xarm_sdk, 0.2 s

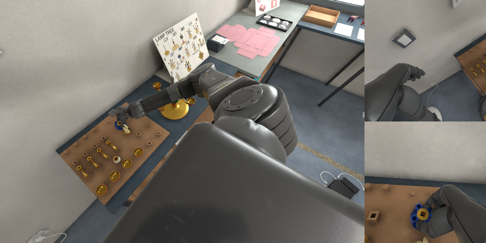R 546 -214 30, 18 43 -88, 93 -38 1, 14, tips 15 27 125, 15 67 126, 6 43 74, -10 40 66, -22 39 60. L 445 242 541, -26 0 -97, -97 0 26, 96, tips 15 12 123, 21 -106 124, 4 -106 125, -13 -107 122, -28 -104 102. Base. Head -55 57. Camera 33 -57 700, 31 -45 -84, -82 -58 0
right.set_servo_cartesian([546.3, -214.4, 30.2, 179.6, -27.9, 68.0])
right.set_gripper_position(121)
right.move_thumb(15.2, 26.5, 124.7)
right.move_index(15.5, 66.9, 125.6)
right.move_middle(6.4, 43.5, 74.3)
right.move_ring(-10.0, 40.4, 66.0)
right.move_little(-21.5, 39.1, 59.6)
left.set_servo_cartesian([445.1, 242.4, 540.9, 164.9, -0.1, -90.0])
left.set_gripper_position(850)
left.move_thumb(15.0, 12.0, 123.1)
left.move_index(21.1, -105.6, 124.2)
left.move_middle(4.0, -106.2, 125.3)
left.move_ring(-12.6, -106.9, 121.5)
left.move_little(-28.1, -104.4, 102.2)
base.move(0.0, 0.0, 0.0)
head.move(-54.9, 57.0)

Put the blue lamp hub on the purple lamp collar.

right.set_servo_cartesian([546.2, -214.7, 30.2, 179.6, -27.9, 68.0])
right.set_gripper_position(0)
right.move_thumb(16.7, 41.0, 120.6)
right.move_index(17.9, 49.1, 120.7)
right.move_middle(6.4, 43.4, 71.2)
right.move_ring(-10.0, 40.4, 63.5)
right.move_little(-21.0, 39.1, 57.1)
left.set_servo_cartesian([444.9, 242.4, 540.9, 164.9, 0.0, -90.0])
base.move(-0.1, 0.0, 0.0)
